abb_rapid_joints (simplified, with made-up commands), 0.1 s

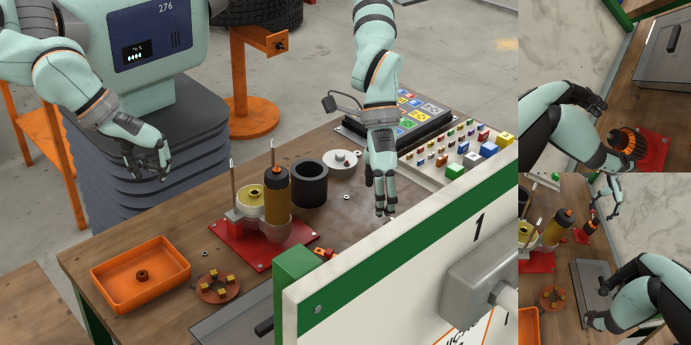R joints 130 87 -123 123 114 -40 23, 447 -217 252, 0 0 -100, 76 65 0, 14, tips 12 21 105, 13 58 105, 5 37 62. L joints 105 43 -107 72 114 -39 29, 638 86 169, -1 0 -100, -86 52 1, 63, tips 13 -2 104, 17 -78 105, 3 -78 105. Torso joints 278. Base. Camera 1133 -520 795, -64 48 -60, 62 79 -3
T_ROB_R: MoveAbsJ [130.2,87.5,-123.3,122.7,113.7,-40.2,22.6], v10, fine, tool0;
T_ROB_R: g_MoveTo 13.9;
T_ROB_R: Set_thumb [12.2,20.7,104.5];
T_ROB_R: Set_index [12.6,57.9,105.3];
T_ROB_R: Set_middle [5.4,36.6,61.8];
T_ROB_L: MoveAbsJ [105.1,42.6,-106.5,71.9,113.9,-39.4,29.4], v10, fine, tool0;
T_ROB_L: g_MoveTo 63.5;
T_ROB_L: Set_thumb [12.6,-1.6,104.4];
T_ROB_L: Set_index [17.4,-77.8,104.9];
T_ROB_L: Set_middle [3.2,-77.6,105.0];
Set_torso [278.4];
Set_base [0.0,0.0,0.0];

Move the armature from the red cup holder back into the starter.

T_ROB_R: MoveAbsJ [130.3,87.6,-123.3,122.8,113.7,-40.2,22.6], v10, fine, tool0;
T_ROB_R: g_MoveTo 14.5;
T_ROB_R: Set_thumb [12.4,21.1,104.6];
T_ROB_R: Set_index [12.6,57.8,105.3];
T_ROB_R: Set_middle [5.4,36.9,61.2];
T_ROB_L: MoveAbsJ [100.3,39.2,-104.0,63.0,115.3,-39.8,23.5], v400, fine, tool0;
T_ROB_L: g_MoveTo 63.7;
T_ROB_L: Set_thumb [12.7,-1.3,104.4];
T_ROB_L: Set_middle [3.2,-77.5,105.1];
Set_base [0.0,0.1,0.0];
